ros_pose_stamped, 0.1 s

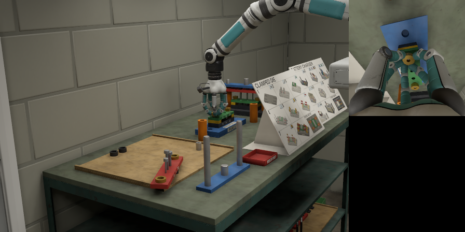R 736 -59 93, 0 0 -100, 44 -90 -1, 17, tips 0 -18 145, 23 3 146, 0 18 143, -13 6 144, -13 -5 145. Base. Camera -248 1587 544, 58 -78 -23, -81 -58 -4
pose: {position: {x: 0.7365, y: -0.0586, z: 0.0929}, orientation: {x: -0.974, y: -0.228, z: 0.001, w: 0.003}}
gripper: {position: 0.0171}
thumb: {thumb_x: 0.0000, thumb_y: -0.0176, thumb_z: 0.1451}
index: {index_x: 0.0228, index_y: 0.0030, index_z: 0.1456}
middle: {middle_x: -0.0002, middle_y: 0.0180, middle_z: 0.1427}
ring: {ring_x: -0.0126, ring_y: 0.0063, ring_z: 0.1436}
little: {little_x: -0.0134, little_y: -0.0052, little_z: 0.1445}
base: {forward: 0.0000, left: 0.0000, turn_left: 0.000}

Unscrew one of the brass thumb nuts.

pose: {position: {x: 0.7406, y: -0.0580, z: 0.0968}, orientation: {x: -0.946, y: -0.324, z: 0.000, w: -0.001}}
gripper: {position: 0.0019}
thumb: {thumb_x: -0.0010, thumb_y: -0.0056, thumb_z: 0.1381}
index: {index_x: -0.0043, index_y: -0.0095, index_z: 0.1333}
middle: {middle_x: 0.0108, middle_y: -0.0040, middle_z: 0.1357}
ring: {ring_x: 0.0084, ring_y: 0.0073, ring_z: 0.1366}
little: {little_x: -0.0029, little_y: 0.0106, little_z: 0.1354}
base: {forward: 0.0000, left: -0.0002, turn_left: 0.000}
